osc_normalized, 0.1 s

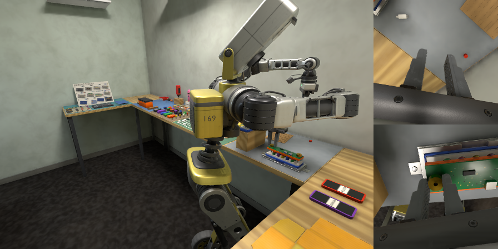R 303 98 78, 0 0 -100, 61 -79 0, 19. L 479 150 251, 0 0 -100, 47 88 0, 27. Base. Camera -208 -716 498, 8 94 -33, 99 -10 -4

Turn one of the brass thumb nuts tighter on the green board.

[0.000, 0.000, 0.000, -0.001, -0.001, -0.298, 1.00, 0.000, 0.000, 0.000, 0.000, 0.000, 0.000, 0.52, 0.000, 0.000, 0.000]
